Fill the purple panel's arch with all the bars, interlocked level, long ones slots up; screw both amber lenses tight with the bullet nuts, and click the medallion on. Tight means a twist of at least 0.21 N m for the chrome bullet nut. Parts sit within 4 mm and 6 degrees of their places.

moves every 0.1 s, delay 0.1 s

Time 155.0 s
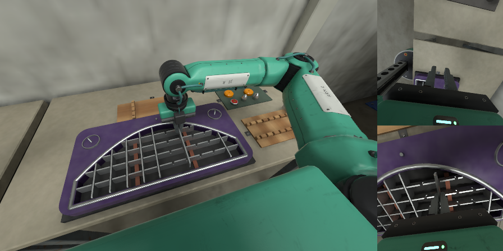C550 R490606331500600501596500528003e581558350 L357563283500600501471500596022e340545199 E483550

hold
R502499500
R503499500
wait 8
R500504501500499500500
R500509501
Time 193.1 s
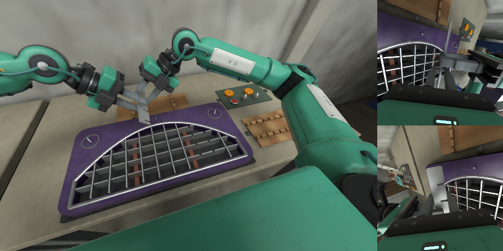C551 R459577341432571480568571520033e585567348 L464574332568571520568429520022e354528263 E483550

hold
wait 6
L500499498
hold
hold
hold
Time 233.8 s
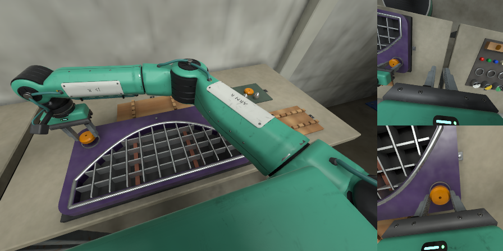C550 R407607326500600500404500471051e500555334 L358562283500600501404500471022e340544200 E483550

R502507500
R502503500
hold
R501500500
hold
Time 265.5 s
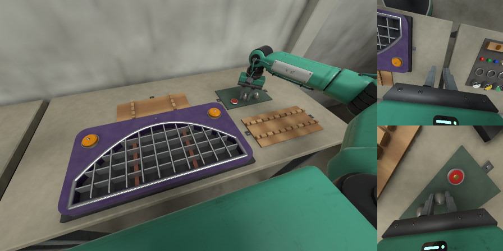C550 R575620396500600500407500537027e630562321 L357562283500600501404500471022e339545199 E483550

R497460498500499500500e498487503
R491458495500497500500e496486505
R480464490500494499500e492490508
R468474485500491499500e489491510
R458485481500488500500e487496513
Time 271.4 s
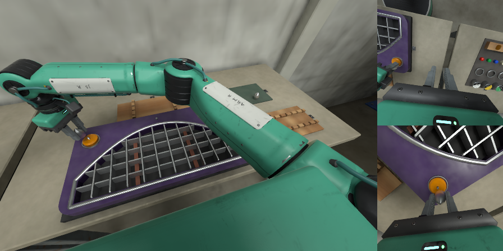C550 R405603326500600500484500401027e499554334 L358562283500600501404500471022e340544200 E483550

R506507500
R501506499
R501504499501500500500
R502504501
hold
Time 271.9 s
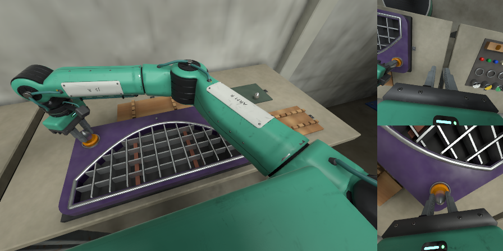C550 R407607326500600500484500401027e500556335 L358562283500600501404500471022e340544200 E483550

hold
R502501501
R502502501
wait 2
R502501501
R502500501500504500500
R502500501500523499500
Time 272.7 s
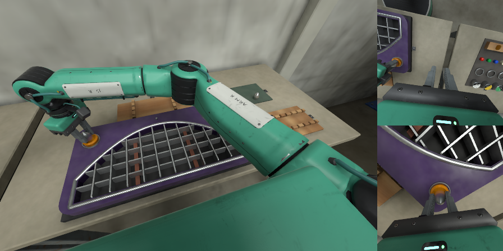C550 R407607326500600500482500402027e500556335 L358562283500600501404500471022e340544200 E483550

R502500501500544499500
R502500501500554499500
R502500502500556498500
R502500502500556498500
R502500502501556499500
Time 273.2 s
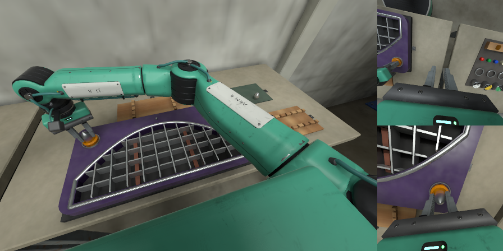C550 R407607326501600499411500455027e500556335 L358562283500600501404500471022e340544200 E483550

R502500502501556499500
R502499502501556498500
R502499501500556498500e497503498
R502499501500556499500
R502499501501557499500
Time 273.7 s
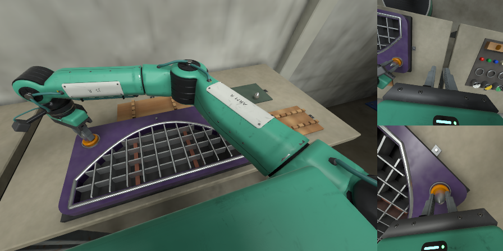C550 R407607326500600499415501553027e500556335 L358562283500600501404500471022e340544200 E483550

R502499501501556498500
R502499501500556498500
R501499501500556498500
R501499501500556498500e498503498
R501499501500556499500
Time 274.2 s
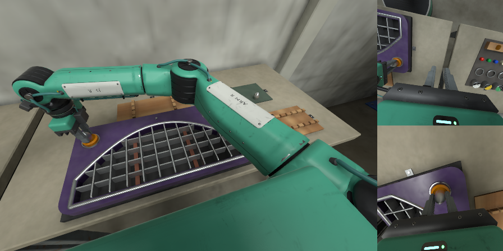C550 R407608326501600500503500600027e500556335 L358562283500600501404500471022e340544200 E483550

R501499501500556499500
R501499502500556499500
R501499502500556499500
R501499502501556499500
R501499502501556498500
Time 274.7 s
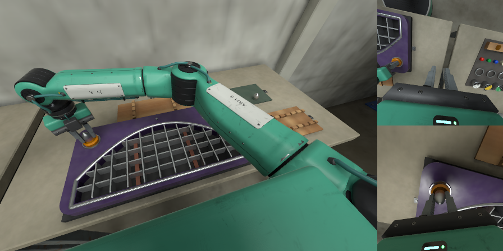C550 R407608326500600499587500549027e500557335 L358563283500600501404500471022e340545200 E483550

R501499502501556498500
R502499502501556499500
R502498502501556499500e498504499
R502498502500556498500
R502498502500556498500
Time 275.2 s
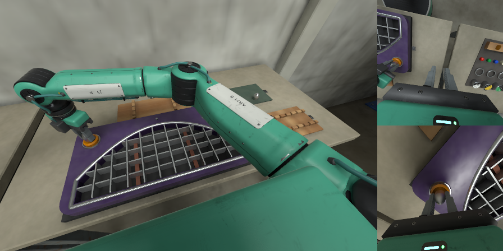C550 R407608326500600499587500451026e500557335 L358562283500600501404500471022e340544200 E483550

R502498502500556498500
R502498502500553498500
R502498502500534499500
hold
R502498502500502499500
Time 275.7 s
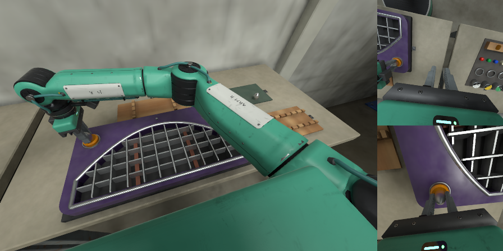C550 R407608326500600500534500406026e500557335 L358562283500600501404500471022e340544200 E483550

hold
hold
R501499500500500500500
hold
hold
hold
R501499499
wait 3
R501499499500500500510
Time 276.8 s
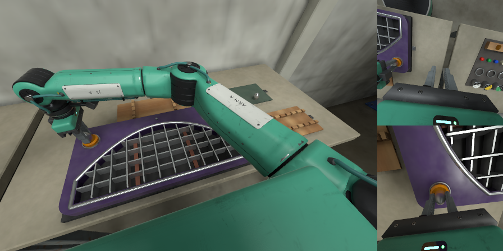C550 R407608326500600500534500406026e500557334 L358562283500600501404500471022e340545199 E483550

R501499499500500500508
hold
R502499500500486500500
R503498501500463501500
R503498501500448501500
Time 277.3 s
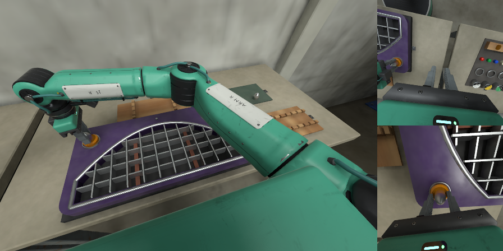C550 R407608326500600500556500417034e500557334 L358562283500600501404500471022e340545199 E483550

R502499500500444501500
R501499500500444501500
R501499500500444502500
R501499499500444502500
R501499499500444502500
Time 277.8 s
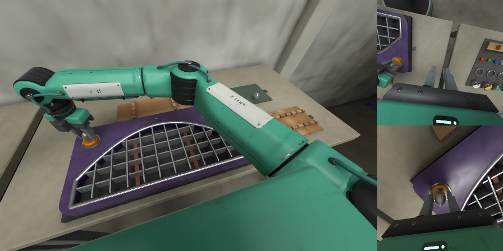C550 R407608326500600500600500507034e500556334 L358562283500600501404500471022e340545199 E483550

R501499499500444501500
R502499500500444501500
R501499499500444502500
R501499499500444502500
R502499499500444502500
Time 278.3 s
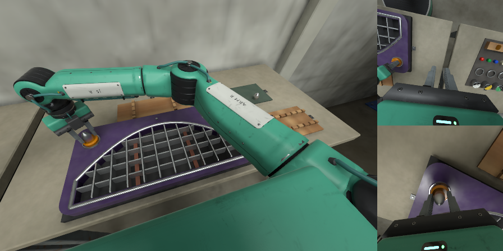C550 R407608326501600500544500590034e500556334 L358562283500600501404500471022e340545199 E483550

R502498500500444501500
R501498500500444501500
R501499499500444502500
R501499499500444502500
R501499500500444501500
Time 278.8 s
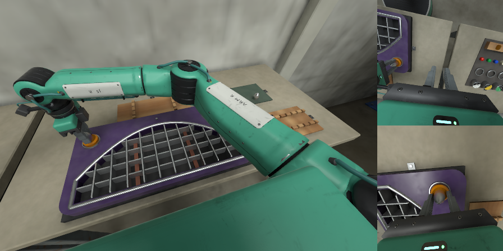C550 R407608326500600500444500583034e500556334 L358562283500600501404500471022e340545199 E483550

R501499499500444501500
R501499499500444502500
R502499499500444502500
R502499500500444501500
R501499499500444501500
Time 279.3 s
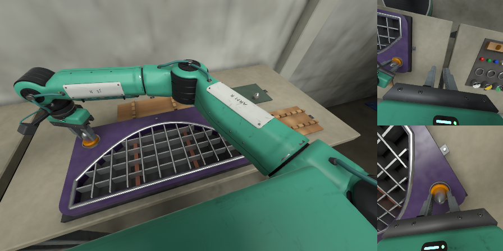C550 R407608326500600500400500493034e500556334 L358562283500600501404500471022e340545199 E483550

R501499499500444501500
R501499499500444501500
R501498500500444501500
R501498499500444501500
R502499499500444502500
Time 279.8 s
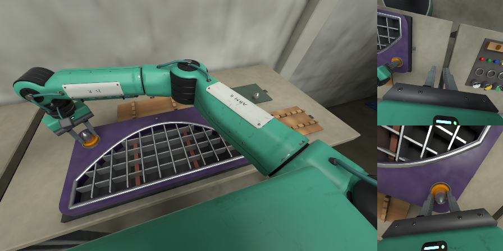C550 R407608326501600500456500410034e500555334 L358562283500600501404500471022e340545199 E483550

R502499499500459501500
R501499500500481500500
hold
R501499499500500500486
hold
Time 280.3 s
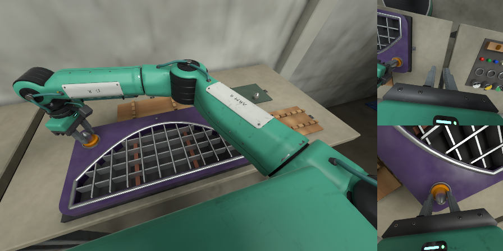C550 R407608326501600500492500400030e500555334 L358562283500600501404500471022e340545199 E483550

R502500500
hold
hold
R502500501500515500500
R502500501501537500490
R502500501501552499500e499503499
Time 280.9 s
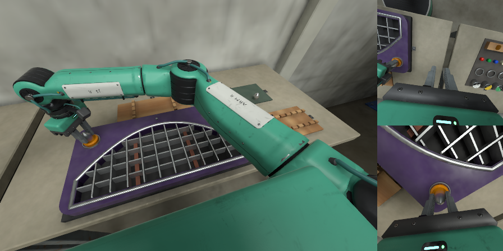C550 R407608326500600500468500405027e500555334 L358562283500600501404500471022e340544200 E483550

R502500501500557499500
R502500501500557499500
R502500501500557499500
R502500501500557498500
R502500501500557498500
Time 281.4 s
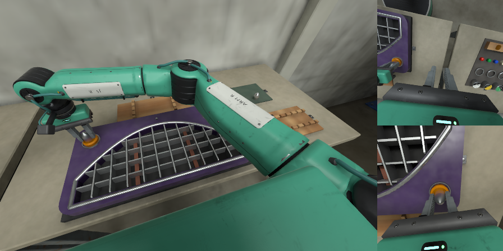C550 R407608326500600500402500480027e500555334 L358562283500600501404500471022e340544200 E483550

R502499501500557498500e497504499
R502499501501558499500
R502499501501558499500
R502499501500557498500
R502499501500557498500
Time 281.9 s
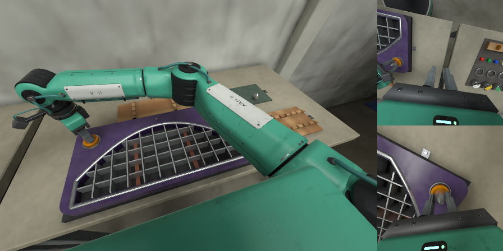C550 R407609326500600500434500575027e500557335 L358563283500600501404500471022e340545200 E483550

R502499501500557498500
R502499501500557498500
R502499501500557498500
R502499501500557499500
R501499501500557499500
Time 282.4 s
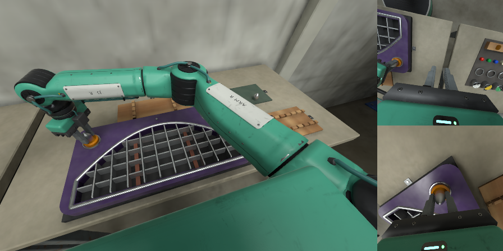C550 R407609326500600500532500595027e500557335 L358563283500600501404500471022e340545200 E483550

R501499501500557499500
R502499501500557499500e498503499
R502499502500557499500
R502499502500557498500
R502499502501557498500
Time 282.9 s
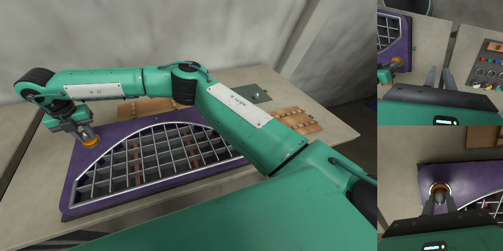C550 R407608326500600499598500520027e500556335 L358562283500600501404500471022e340544200 E483550

R502499502501558498500
R502499502501558498500
R502499501500557498500e496504498
R502499501500557498500
R502499501500557498500
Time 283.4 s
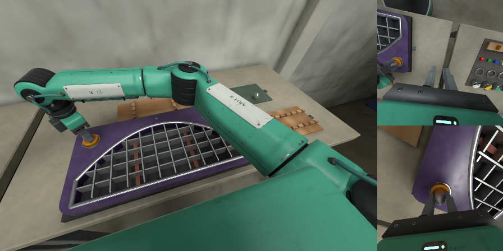C550 R407608326500600500566500425027e500557335 L358562283500600501404500471022e340544200 E483550

R502498501500542499500
R502498501500520499500
hold
hold
R501499499500500500500
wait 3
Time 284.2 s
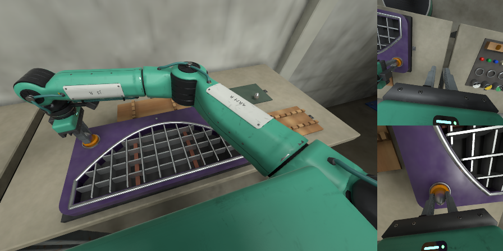C550 R407608326500600500534500406027e500557334 L358562283500600501404500471022e340544199 E483550

R502499500500500500510
R502499500500500500508
hold
R501499499
R501499499500498500500
R501499499500481500500
